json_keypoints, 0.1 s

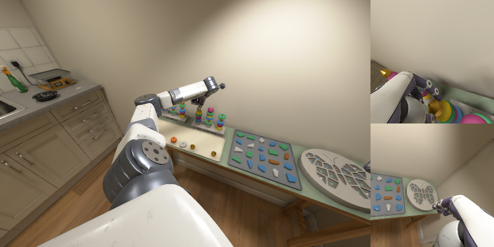R 477 30 424, 0 0 -100, 100 0 0, 96, tips 15 -12 123, 21 106 124, 4 106 125, -13 107 122, -28 104 102. L 495 656 161, 0 0 -100, -2 -100 0, 5, tips 1 -33 124, 28 -59 125, 6 -45 70, -10 -42 62, -22 -40 57. Base. Head 63 40. Camera 89 75 610, 35 68 -64, 89 -46 0
{"right": {"points": [477.4, 30.4, 543.5, 419.3, 30.5, 423.6, 535.3, 30.4, 423.5], "thumb": [14.9, -12.0, 123.1], "index": [21.1, 105.6, 124.2], "middle": [3.9, 106.3, 125.3], "ring": [-12.5, 106.7, 121.6], "little": [-28.1, 104.4, 102.2]}, "left": {"points": [494.3, 656.0, 280.9, 494.5, 643.7, 160.9, 494.9, 668.3, 160.9], "thumb": [1.2, -32.5, 124.1], "index": [28.0, -59.5, 125.3], "middle": [6.2, -44.8, 69.8], "ring": [-9.8, -42.0, 61.9], "little": [-21.8, -40.4, 56.5]}, "base": [0.0, 0.0, 0.000], "head": [1.094, 0.694]}

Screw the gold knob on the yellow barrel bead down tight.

{"right": {"points": [477.3, 30.8, 543.5, 419.2, 30.8, 423.5, 535.2, 30.7, 423.4]}, "left": {"points": [493.7, 656.7, 281.0, 493.9, 643.4, 161.0, 494.3, 670.0, 161.0], "thumb": [-2.8, -31.1, 124.1], "index": [32.7, -62.0, 125.3], "middle": [6.2, -44.8, 69.4], "little": [-21.5, -40.4, 56.7]}, "base": [-0.1, -0.2, 0.000], "head": [1.092, 0.693]}
